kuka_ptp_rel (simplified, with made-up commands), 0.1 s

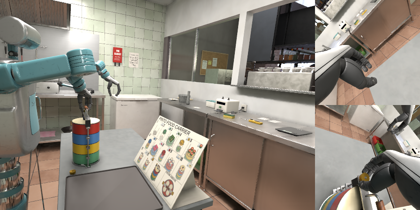R joints 113 25 -101 127 67 -59 66, 376 18 1056, 0 -1 -100, 68 73 -1, 21, tips 15 29 124, 24 64 125, 7 66 125. L joints 110 47 -93 92 72 -71 49, 598 250 1117, 0 0 -100, -100 0 0, 28, tips 15 -25 125, 21 -68 126, 4 -69 125. Torso joints 328. Base. Camera 273 -1104 1279, 45 88 -16, 89 -45 6

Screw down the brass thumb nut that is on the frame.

R: PTP_REL {A1 0.10, A2 -3.90, A3 0.61, A4 -0.56, A5 0.17, A6 -8.26, A7 12.25}
R: GRIP(5.5)
R: SET_thumb({thumb_x 0.4, thumb_y 2.5, thumb_z -0.8})
L: PTP_REL {A1 -0.02, A2 -0.03, A3 0.00, A4 -0.06, A5 0.01, A6 0.02, A7 -0.03}
L: GRIP(28.4)
